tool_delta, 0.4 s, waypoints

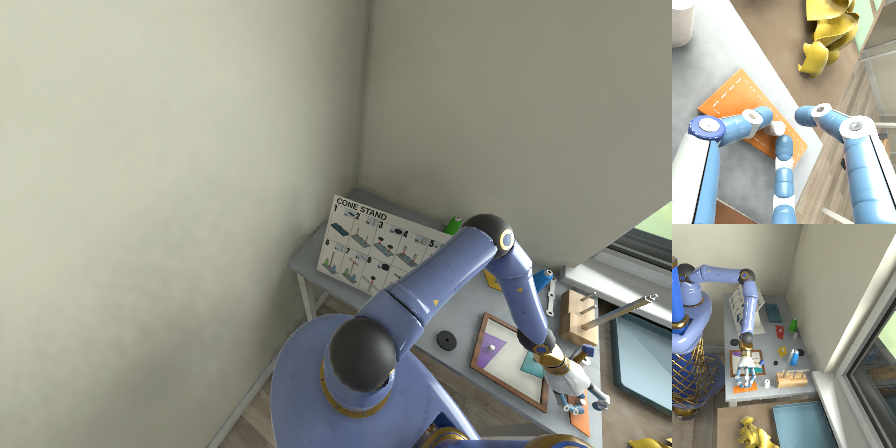R 651 794 71, 64 61 -46, -26 -39 -88, 25, tips 0 -20 146, 18 10 146, -18 10 147. Base. Camera 822, 0 76 66, 100 0 0

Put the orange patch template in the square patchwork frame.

R500500500500500500483t500509498i490494497m511493496 B500500500
